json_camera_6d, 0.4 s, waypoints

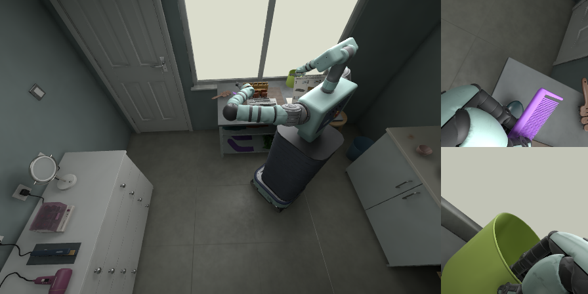R 726 -670 1791, 9 43 90, 25 -88 40, 0, tips 12 32 104, 16 43 105, 4 43 106. L 144 -386 1376, 11 -54 83, 38 -75 -54, 0, tips 13 -32 104, 18 -41 105, 3 -42 105. Base. Camera 1996, -4 -57 -82
{"right": {"position": [0.726, -0.670, 1.791], "rotation": [-0.965, -0.190, 0.183, 0.249, -0.883, 0.397], "gripper": 0.000, "thumb": [0.012, 0.032, 0.104], "index": [0.016, 0.043, 0.105], "middle": [0.004, 0.043, 0.106]}, "left": {"position": [0.144, -0.386, 1.376], "rotation": [-0.916, -0.381, -0.124, 0.384, -0.748, -0.541], "gripper": 0.000, "thumb": [0.013, -0.032, 0.104], "index": [0.018, -0.041, 0.105], "middle": [0.003, -0.042, 0.105]}, "base": [0.000, 0.000, 0.000]}

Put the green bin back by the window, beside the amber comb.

{"right": {"position": [0.726, -0.670, 1.792], "rotation": [-0.965, -0.190, 0.183, 0.250, -0.883, 0.398], "gripper": 0.004, "thumb": [0.012, 0.029, 0.104], "index": [0.015, 0.047, 0.105], "middle": [0.006, 0.047, 0.106]}, "left": {"position": [0.144, -0.386, 1.376], "rotation": [-0.916, -0.382, -0.124, 0.385, -0.749, -0.540], "gripper": 0.000, "thumb": [0.015, -0.044, 0.099], "index": [0.017, -0.036, 0.104], "middle": [0.004, -0.039, 0.103]}, "base": [0.000, 0.000, 0.000]}
